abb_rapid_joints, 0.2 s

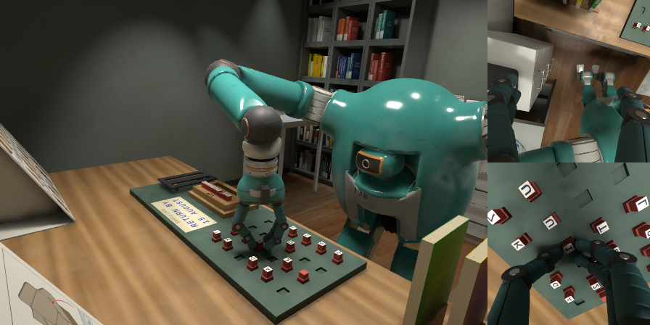R joints 126 55 -95 93 -73 77 104, 529 -108 42, -6 1 -100, -74 67 5, 15, tips 0 -16 146, 12 17 146, -12 15 147. L joints 150 96 -72 118 -46 115 -25, 329 277 321, 0 -1 -100, -1 -100 1, 126, tips 0 75 145, 12 -74 147, -12 -74 147. Torso joints 365. Base. Camera 1002 219 376, -75 -60 -29, -63 77 4
T_ROB_R: MoveAbsJ [125.8,55.0,-95.4,93.5,-72.9,77.3,103.7], vmax, fine, tool0;
T_ROB_R: g_MoveTo 14.9;
T_ROB_R: Set_thumb [0.0,-16.2,145.6];
T_ROB_R: Set_index [11.5,16.7,146.3];
T_ROB_R: Set_middle [-11.5,15.0,146.7];
T_ROB_L: MoveAbsJ [150.1,96.5,-72.0,117.9,-46.2,115.1,-25.4], vmax, fine, tool0;
T_ROB_L: g_MoveTo 126.1;
T_ROB_L: Set_thumb [0.0,75.1,145.4];
T_ROB_L: Set_index [11.5,-74.0,146.5];
T_ROB_L: Set_middle [-11.5,-74.1,146.5];
Set_torso [365.2];
Set_base [0.0,0.0,0.0];

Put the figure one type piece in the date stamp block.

T_ROB_R: MoveAbsJ [125.6,55.0,-95.5,93.5,-73.1,77.1,103.8], vmax, fine, tool0;
T_ROB_R: g_MoveTo 6.2;
T_ROB_R: Set_thumb [0.0,-11.1,145.6];
T_ROB_R: Set_index [11.5,12.6,146.3];
T_ROB_R: Set_middle [-11.5,9.9,146.8];
